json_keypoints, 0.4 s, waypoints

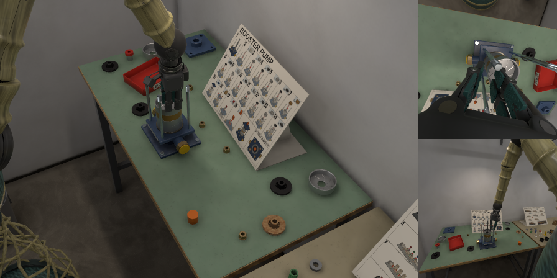R 620 -313 198, 9 11 -99, 64 75 14, 24. Base. Camera -225 -954 1112, 60 36 -71, 52 -86 0
{"arm": {"points": [609.4, -325.8, 316.7, 605.6, -329.3, 194.8, 633.9, -296.0, 200.9]}, "base": [0.0, 0.0, 0.000]}

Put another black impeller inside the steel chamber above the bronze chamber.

{"arm": {"points": [586.9, -376.7, 344.3, 581.3, -379.3, 222.5, 611.7, -347.8, 228.4]}}
